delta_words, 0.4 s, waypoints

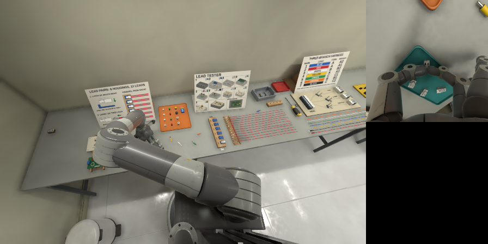R -248 970 443, 5 100 -4, 72 -7 -69, 0, tips 0 -13 158, 30 118 163, 0 10 160, -30 119 162. Base. Camera 987, 0 85 53, 100 0 0

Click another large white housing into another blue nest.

R up 10t500507496i500487509m500489493r500487509 B500500500
